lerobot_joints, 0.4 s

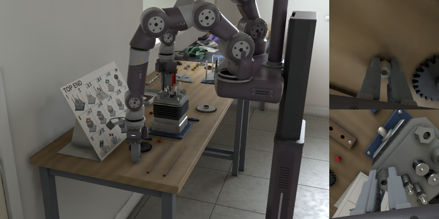R joints -32 21 38 92 1 29 -18, 379 11 171, 0 0 -100, -76 65 0, 16. L joints 28 48 36 87 0 9 168, 372 357 14, -1 -1 -100, 29 -96 0, 16. Torso joints 841. Base. Camera -159 1514 694, 32 -88 -36, -94 -34 0
{"right_j1.pos": -31.8, "right_j2.pos": 20.9, "right_j3.pos": 38.1, "right_j4.pos": 91.8, "right_j5.pos": 0.5, "right_j6.pos": 29.0, "right_j7.pos": -17.9, "right_grip.pos": 17, "left_j1.pos": 28.3, "left_j2.pos": 48.3, "left_j3.pos": 35.9, "left_j4.pos": 87.3, "left_j5.pos": 0.5, "left_j6.pos": 9.1, "left_j7.pos": 168.1, "left_grip.pos": 17, "t1.pos": 840.9, "forward.pos": 0.0, "left.pos": 0.0, "turn_left.pos": 0.0}

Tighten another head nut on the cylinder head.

{"right_j1.pos": -31.7, "right_j2.pos": 20.0, "right_j3.pos": 39.4, "right_j4.pos": 90.7, "right_j5.pos": 0.8, "right_j6.pos": 30.0, "right_j7.pos": 34.7, "right_grip.pos": 14, "left_j1.pos": 28.3, "left_j2.pos": 49.7, "left_j3.pos": 32.6, "left_j4.pos": 89.8, "left_j5.pos": 0.5, "left_j6.pos": 8.5, "left_j7.pos": 168.0, "left_grip.pos": 0, "t1.pos": 839.5, "forward.pos": -0.1, "left.pos": 0.0, "turn_left.pos": 0.0}
